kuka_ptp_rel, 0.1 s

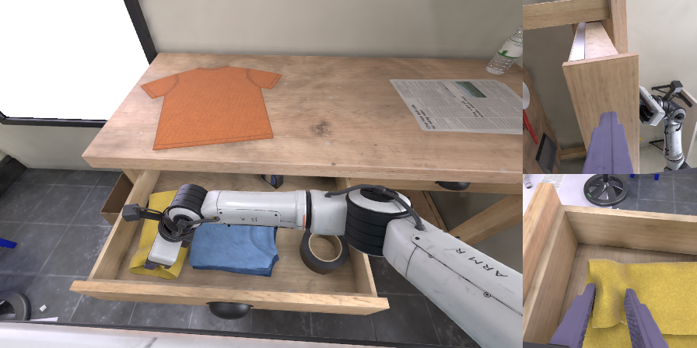R joints 58 -12 -94 72 -112 51 -5, 309 280 32, -10 54 -83, 99 1 -11, 40. L joints -63 34 -5 80 11 81 -83, 135 334 43, 92 -38 9, -8 3 100, 0. Torso joints 347. Base. Head 3 52. Camera 145 4 588, 62 3 -79, 5 -100 0

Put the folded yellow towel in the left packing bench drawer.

R: PTP_REL {A1 -0.03, A2 0.04, A3 -0.06, A4 0.21, A5 -0.17, A6 -0.01, A7 0.26}
R: GRIP(41.8)
